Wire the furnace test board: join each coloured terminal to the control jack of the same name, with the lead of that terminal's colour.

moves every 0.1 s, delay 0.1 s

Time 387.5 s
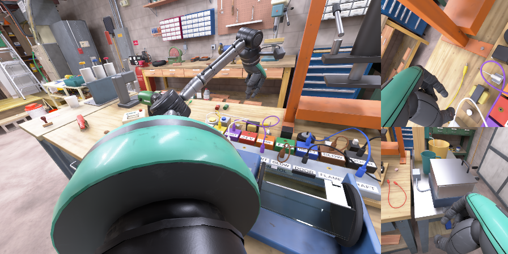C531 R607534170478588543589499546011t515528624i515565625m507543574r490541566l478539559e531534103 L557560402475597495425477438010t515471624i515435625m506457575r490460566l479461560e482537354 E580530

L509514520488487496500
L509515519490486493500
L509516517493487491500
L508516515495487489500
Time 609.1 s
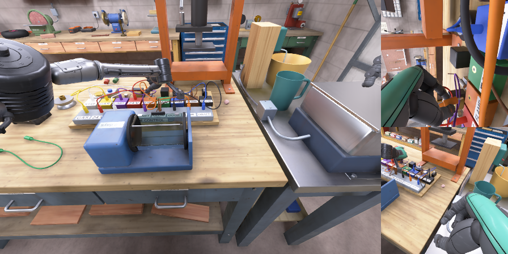C541 R587530313453588492482500598010t515529624i515564626m506544575r490540566l479539560e626549236 L453576406427564524474506404003t517467625i516442626m506456566r490458559l479460554e433522304 E507534

hold
hold
hold
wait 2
L500501500498500503500
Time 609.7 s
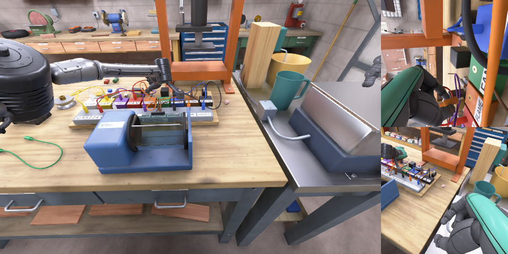C541 R587530313453588492482500598010t515529624i515564626m506544575r490540566l479539560e626549236 L453576406427564524474506404002t517467625i516442626m506456566r490458559l479460554e433522304 E507534

L501502500497500505500
L501503500497500505500
L500503500497500505500
L500504499497500504500
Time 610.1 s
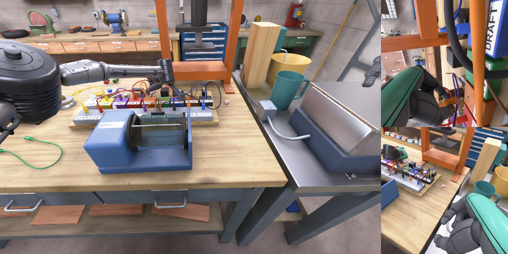C541 R587530313453588492482500598010t515529624i515564626m506544575r490540566l479539560e626549236 L453577406422560521474499404002t517467625i516442626m506456566r490458559l479460554e437524304 E507534

L500505499
hold
hold
hold
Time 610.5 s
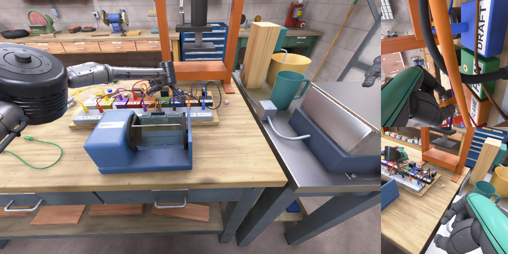C541 R587530313453588492482500598010t515529624i515564626m506544575r490540566l479539560e626549236 L453579405421559520474497404002t517467625i516442626m506456566r490458559l479460554e438525305 E507534

hold
L500501501
L500502501
L501503500
L501503500
L500502500
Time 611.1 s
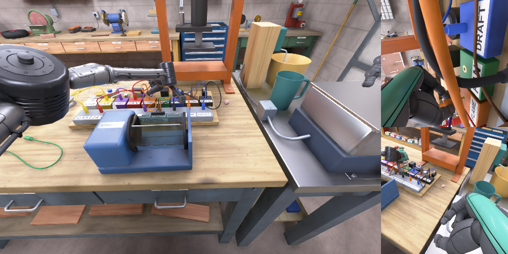C541 R587530313453588492482500598010t515529624i515564626m506544575r490540566l479539560e626549236 L453580406421559520474497404002t517467625i516442626m506456566r490458559l479460554e438526305 E507534

hold
hold
L500501499
hold
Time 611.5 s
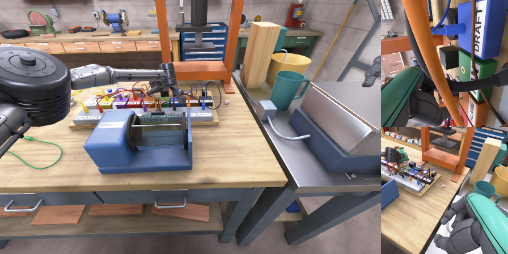C541 R587530313453588492482500598010t515529624i515564626m506544575r490540566l479539560e626549236 L453580406421559520474497404002t517467625i516442626m506456566r490458559l479460554e438526305 E507534

L499501499
hold
L500500500
hold
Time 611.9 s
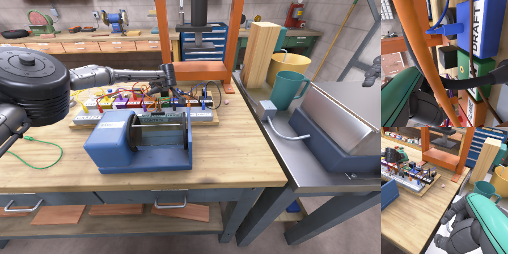C541 R587530313453588492482500598010t515529624i515564626m506544575r490540566l479539560e626549236 L453580405421559520474497404002t517467625i516442626m506456566r490458559l479460554e438526305 E507534

L500500500t501493498i501507497m500500501
L499500500t501489497i501511496m500499500r500500499l500500499
L499501501t501487496i502513495m500499498r500499498l500499498
L499502500
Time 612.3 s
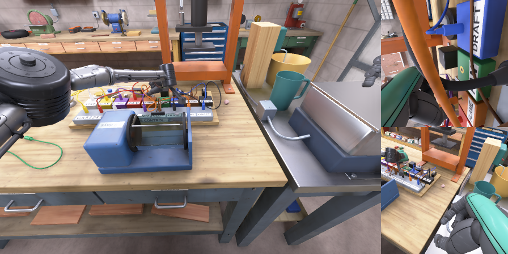C541 R587530313453588492482500598010t515529624i515564626m506544575r490540566l479539560e626549236 L453581406421559520474497404002t517466624i516443625m506456566r490458559l479459553e438526305 E507534

L499504499m500500497r499499498
L499506499m500500498l500500499
L499507499t502485495i503516494
L499507499t502482494i503518493r500500499
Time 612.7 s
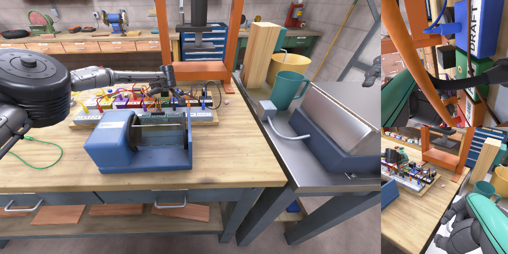C541 R587530313453588492482500598010t515529624i515564626m506544575r490540566l479539560e626549236 L452582406422559520474497404002t517466624i516443625m506455563r490457557l478459552e438527305 E507534

L499508499t503479492i504521491
L499509499t503477491i505524489
L499510499t503475489i505526487
L498511499t504474489i506528487l500499500e496508500
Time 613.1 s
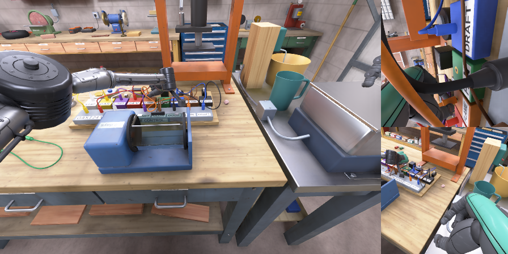C541 R587530313453588492482499598010t515529624i515564626m506544575r490540566l479539560e626549236 L452583406421558520474498404001t517465624i516443625m506455563r490457556l478459551e438528305 E507534

L498511498
hold
hold
L498507501
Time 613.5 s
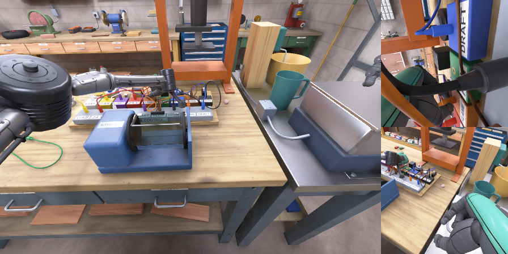C541 R587530313453588492482499598010t515529624i515564626m506544575r490540566l479539560e626549236 L452584405421558521474499404000t516464624i516442626m506455563r490457556l478458551e437529306 E507534

L499503502
L499500502
L499497502
L499497502
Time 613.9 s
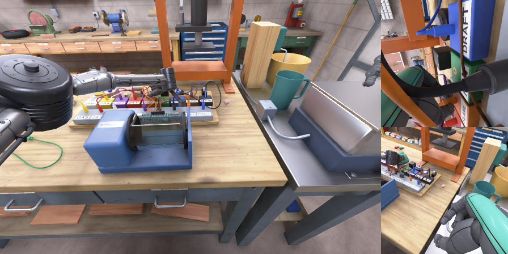C541 R587530313453588492482499598010t515529624i515564626m506544575r490540566l479539560e626549236 L453583406421559520474497404001t518465624i516443626m506455563r490457556l478458551e438528305 E507534

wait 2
L499499501t502479492i504520491
L499500501t500493498i501507498
Lt500501500i500499500
L500498501t500501500i500499500
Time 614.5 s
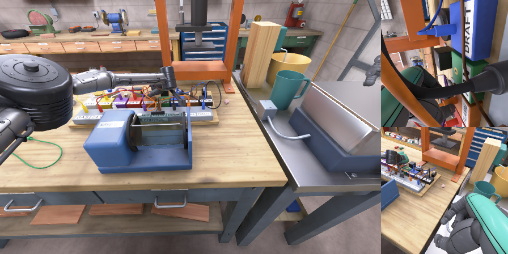C541 R587530313453588492482500598010t515529624i515564626m506544575r490540566l479539560e626549236 L453583406422559520474497404003t518467625i516443626m506455563r490457556l478458551e438528305 E507534

L504490499t500501500i500498500
L508481498t500501500i500498500
L510474495500500499500t499504500i499494500m500500502r500501501l500501501
L511471492499500496500t498504500m500501505r500502504l500500503
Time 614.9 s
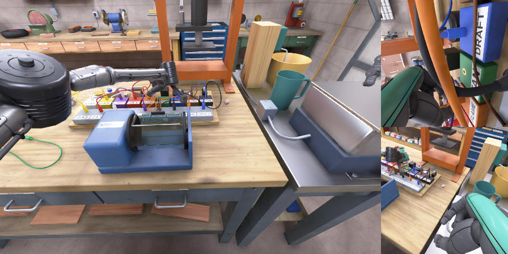C541 R587530313453588491482500598010t515529624i515564626m506544575r490540566l479539560e626549236 L456576405422559520474497404007t518469625i516439626m506455564r490457556l478458551e438525305 E507534

L506471488497499491500t497502500m500501504l500501504e487481495
L500472485496499486500m500502505r500501507l501502506e477479492
L495475483496499483500m500502504l501502504
L494478481495498482500m500501504r500500504l501500502
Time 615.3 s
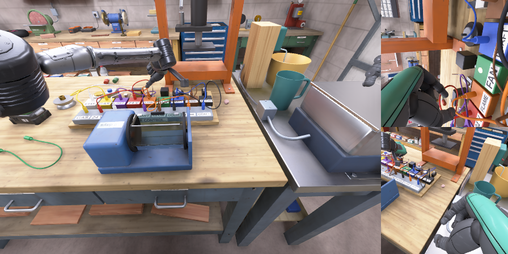C541 R587530313453588492482500598010t515529624i515564626m506544575r490540566l479539560e626549236 L457565399434573516474498403010t515472625i515435626m507458570r490460564l478460558e429517302 E507534

L494478480495498482500r500500502l501500501
L494479480496499482500m500499502
L494479479496499482500
R498500501 L494479479495499482500m500499502l500501501
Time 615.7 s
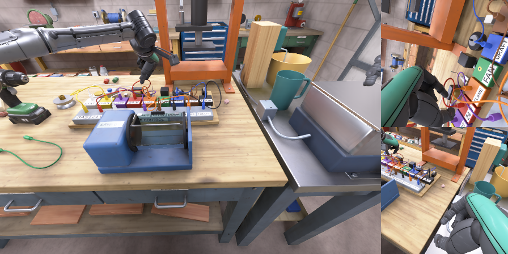C541 R587530313453588492482500598010t515529624i515564626m506544575r490540566l479539560e626549236 L455557390456589510475499403010t515472625i515435626m507458573r490460566l479460558e415514296 E507534

R490500505500502500500 L493481479495499482500
R480501510499504500500 L493481479495498483500e476497484
R473501513500506501500 L493481479495498483500
R470501515500506501500 L493480479496499482500
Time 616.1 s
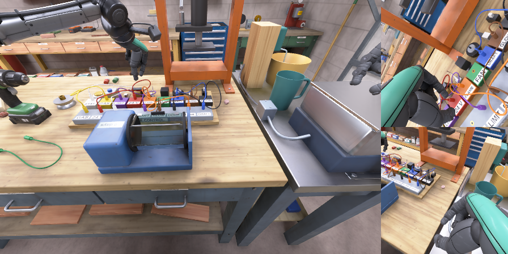C541 R580531317452587494487500599010t515529624i515564626m506544575r490540566l479539560e625549240 L454549380481598504477499403010t515472625i515435626m507457574r490460566l478461559e404514289 E507534

R470502515500506501500 L493482479496499482500
R470501515500506501500 L493481479495499482500
R470502515500506501500 L493482479495499482500
R470502516501507502500 L494482479496500482500
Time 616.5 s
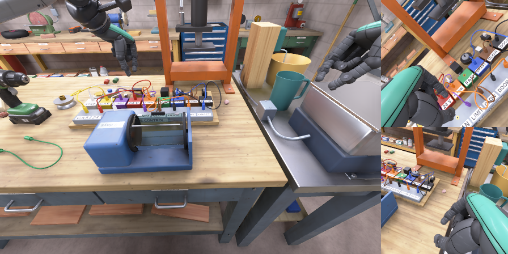C541 R567531324451587497496501600010t515529624i515564626m506544575r490540566l479539560e622550248 L452541371508600498478499403010t515472625i515435626m507457574r490460566l478461559e395517282 E507534

R470501515501507502500 L494482479496500482500
R470501515500506501500 L493483479495499482500
R470502515500506501500 L493484480495499483500
R471502515500506501500 L494485482496499484500
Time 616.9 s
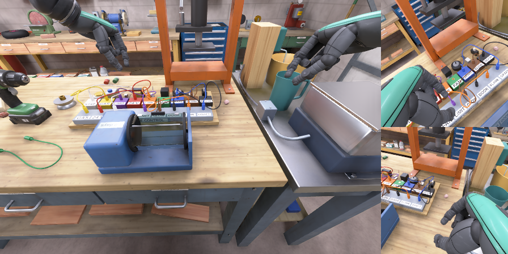C541 R555532330449586502504500600010t515529624i515564626m506544575r490540566l479539560e618551255 L450534363531595493479500402010t515472625i515435626m507457574r490460566l478461559e389520276 E507534

R474501513501505501500 L496487485497500487500
R479500511501505501500 L497491489498500491500
R488500506 L499495495
hold
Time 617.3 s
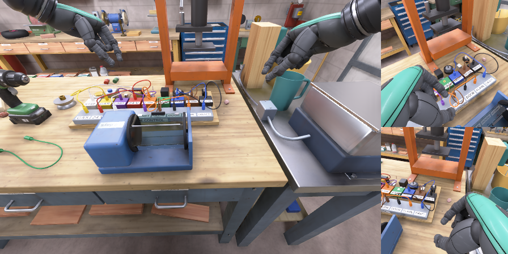C541 R545533336448585506512500599010t515529624i515564626m506544575r490540566l479539560e612550264 L449529357547588490479500402010t515472625i515435626m507457574r490460566l478461559e384523270 E507534

R500500500 L501500500
L500500499500500500500
hold
L500500500
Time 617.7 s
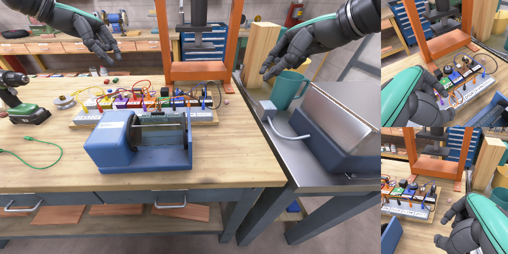C541 R544533336448585506512500599010t515529624i515564626m506544575r490540566l479539560e612551264 L449529357547588490479500402010t515472625i515435626m507457574r490460566l478461559e384523270 E507534

Re509488493
Re516476487
Re516472484 Le500497498
Re513473485
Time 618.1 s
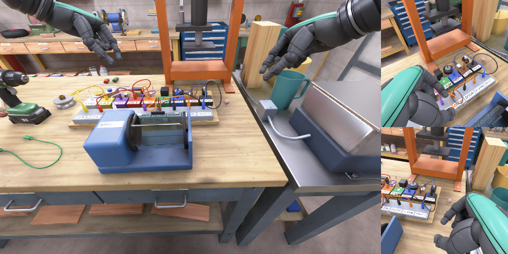C541 R544532336448585506512500599010t515529624i515564626m506544575r490540566l479539560e617542260 L449529357546588490479500402010t515472625i515435626m507457574r490460566l478461559e384522270 E507534

Re511473485
Re509475486
Re507475487
Re505479489
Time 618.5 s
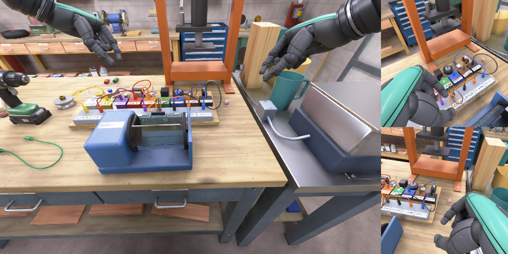C541 R544533336448585506512500599010t515529624i515564626m506544575r490540566l479539560e621531254 L449529357546588490479500402010t515472625i515435626m507457574r490460566l478461559e384522269 E507534

Re504479489
Re503479490
Re502480490 Le500500499
Re501481490
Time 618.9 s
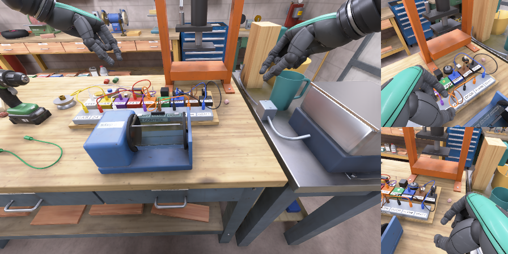C541 R544533336448585506512500599010t515529624i515564626m506544575r490540566l479539560e622522250 L449529357546588490479500402010t515472625i515435626m507457574r490460566l478461559e384522269 E507534

Re500480490
Re499481491
hold
hold
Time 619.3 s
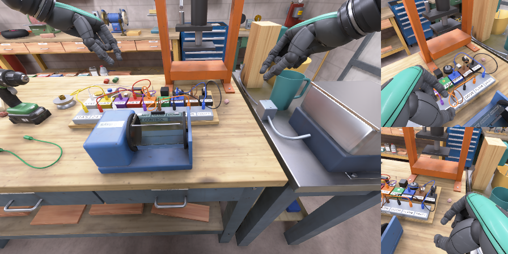C541 R544532336448585506512500599010t515529624i515564626m506544575r490540566l479539560e622515246 L449529357546588490479500402010t515472625i515435626m507457574r490460566l478461559e384522269 E507534

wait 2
B500501500
B501504502
B502511505
B503520509
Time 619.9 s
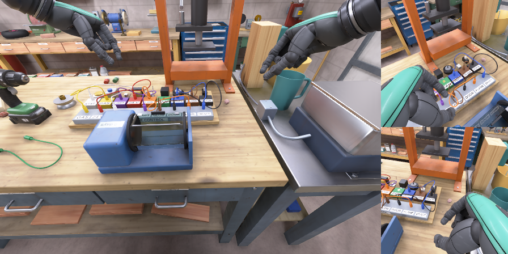C541 R544532336448585506512500599010t515529624i515564626m506544575r490540566l479539560e620515247 L449529357546588490479500402010t515472625i515435626m507457574r490460566l478461559e382522270 E507534

R496499501 B504528512
B506535516
B507542519
B507549522
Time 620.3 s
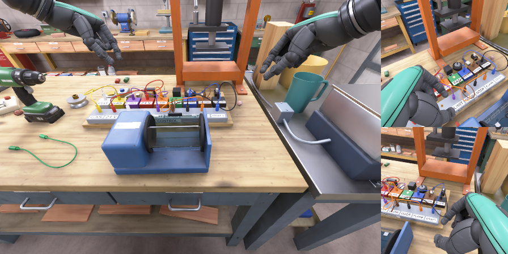C541 R544532336448585506512500599010t515529624i515564626m506544575r490540566l479539560e619515248 L449529357546588490479500402010t515472625i515435626m507457574r490460566l478461559e381522269 E507534

B507554524
B508558526
B509561528
B510564529
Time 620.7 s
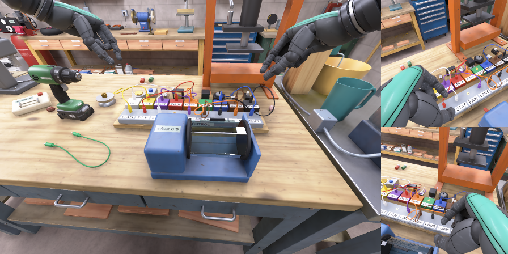C541 R544532336448585506512500599010t515529624i515564626m506544575r490540566l479539560e618515249 L449529357546588490479500402010t515472625i515435626m507457574r490460566l478461559e380521269 E507534

B510566530
B509567530
B509567530
B509565530
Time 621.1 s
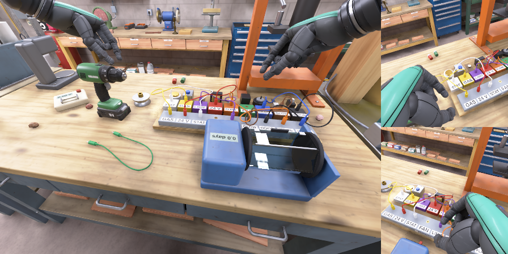C542 R544532336448585506512500599010t515529624i515564626m506544575r490540566l479539560e618515248 L449529357546588490479500402010t515472625i515435626m507457574r490460566l478461559e380521269 E507534

B509562529
B509559527
B508555524
B507549522
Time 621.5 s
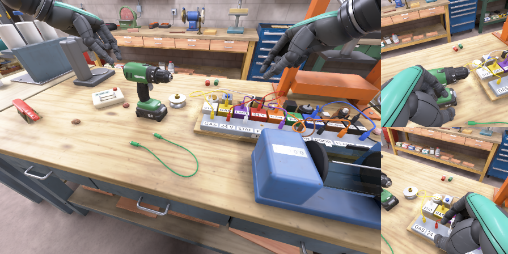C541 R544532336448585506512500599010t515529624i515564626m506544575r490540566l479539560e619515248 L449529357547588490479500402010t515472625i515435626m507457574r490460566l478461559e381521269 E507534

B507543520
B506536517
B504529513
B503521509
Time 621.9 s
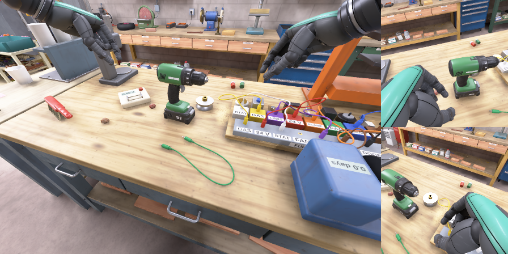C541 R544532336449586506512500599010t515529624i515564626m506544575r490540566l479539560e621515247 L449529357547588490479500402010t515472625i515435626m507457574r490460566l478461559e383522269 E507534

B503514506
hold
hold
hold
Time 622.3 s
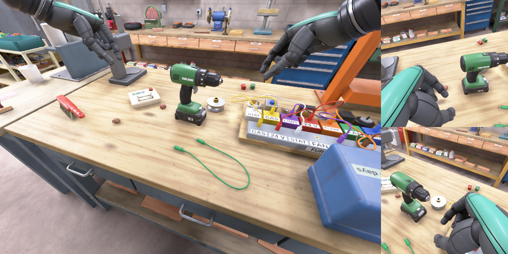C541 R544532336449586506512500599010t515529624i515564626m506544575r490540566l479539560e622515246 L449529357547588490479500402010t515472625i515435626m507457574r490460566l478461559e385522269 E507534

hold
hold
hold
hold
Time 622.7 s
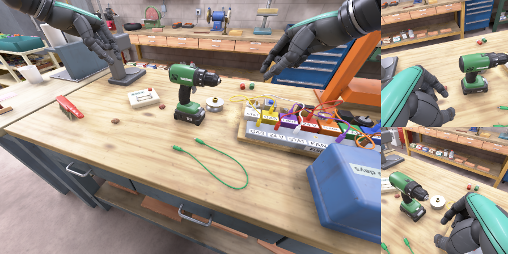C541 R544532336448585506512500599010t515529624i515564626m506544575r490540566l479539560e622515246 L449529357546588490479500402010t515472625i515435626m507457574r490460566l478461559e384522269 E507534

hold
hold
E493500
E470499
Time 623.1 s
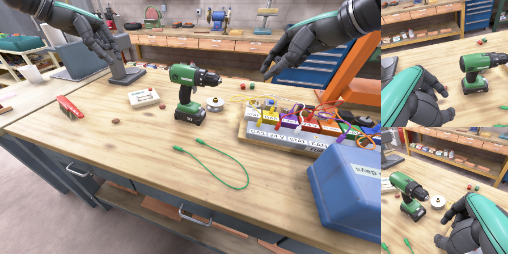C541 R544532336448585506512500599010t515529624i515564626m506544575r490540566l479539560e621515246 L449529357546588490479500402010t515472625i515435626m507457574r490460566l478461559e384522269 E507534

E437498
E403496
E381495
E374495
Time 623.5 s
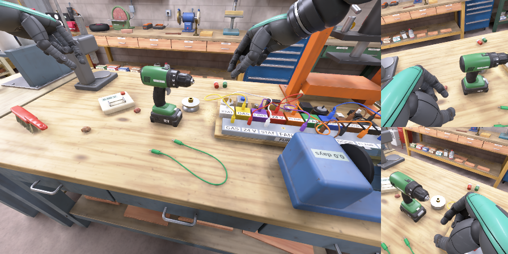C541 R513532343449585492484500599010t515529624i515564626m506544575r490540566l479539560e612516278 L416529338547588503507500400010t515472625i515435626m507457574r490460566l478461559e377522236 E491534

E384496
E410497
E446498
hold
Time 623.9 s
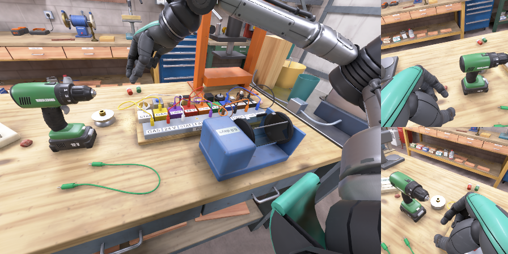C538 R460533336458585469441500581010t515529624i515564626m506544575r490540566l479539560e577516323 L375530287541588524551500414010t515472625i515435626m507457574r490460566l478461559e387522178 E464533

hold
hold
hold
hold
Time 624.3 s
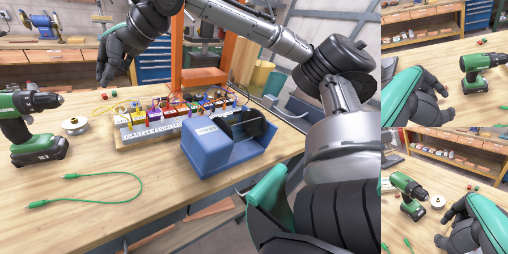C538 R454533333460585467437500578010t515529624i515564626m506544575r490540566l479539560e572517327 L372530280540588526556500417010t515472625i515435626m507457574r490460566l478461559e390523172 E461533

hold
R496510496500503501500
R491522490499507501500
R486534485498511502500
R483542482498513503500
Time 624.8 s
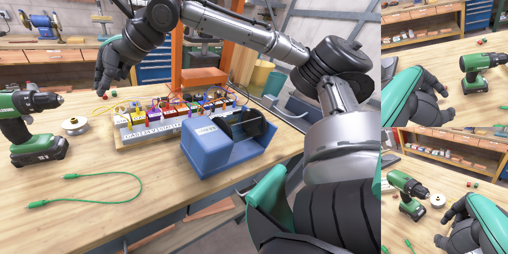C538 R450542330455584470445500583010t515529624i515564626m506544575r490540566l479539560e570518328 L372530280540588526556500417010t515472625i515435626m507457574r490460566l478461559e390523172 E461533

R482546480498514503500
R482547480498515503500e475503508
R482549481499515503500e469504509
R483549482499515503500e462508509
